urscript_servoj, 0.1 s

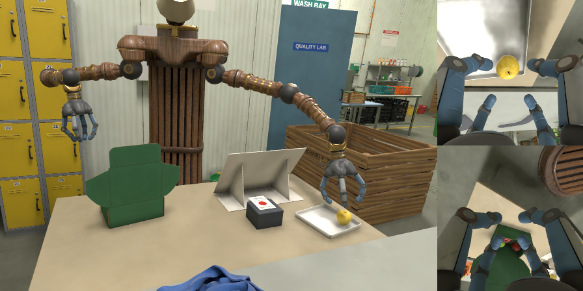R joints 89 81 -90 134 85 -84 -54, 490 -371 269, 12 17 -98, -16 98 15, 49, tips 0 -35 179, 35 0 179, 0 34 179, -35 0 179. L joints 72 82 -104 59 80 -59 -26, 705 823 115, 22 20 -95, -93 33 -15, 92, tips 0 56 179, 56 0 179, 0 -56 178, -56 0 178. Torso joints 379. Base. Camera 1857 249 682, -96 2 -29, 1 100 5
servoj([1.5502, 1.4069, -1.5702, 2.3442, 1.4813, -1.4735, -0.9355]) # right
rq_move(191) # right
set_thumb([0.000, -0.035, 0.179]) # right
set_index([0.035, 0.000, 0.179]) # right
set_middle([0.000, 0.034, 0.179]) # right
set_ring([-0.035, 0.000, 0.179]) # right
servoj([1.2502, 1.4254, -1.8115, 1.0319, 1.3922, -1.0283, -0.4525]) # left
rq_move(134) # left
set_thumb([0.000, 0.056, 0.179]) # left
set_index([0.056, 0.000, 0.179]) # left
set_middle([0.000, -0.056, 0.178]) # left
set_ring([-0.056, 0.000, 0.178]) # left
set_torso([0.379])
set_base([0.000, 0.000, 0.0000])

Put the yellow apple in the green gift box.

set_middle([0.000, 0.034, 0.178]) # right
servoj([1.2516, 1.4274, -1.8146, 1.0432, 1.3807, -1.0222, -0.4350]) # left
set_middle([0.000, -0.057, 0.178]) # left
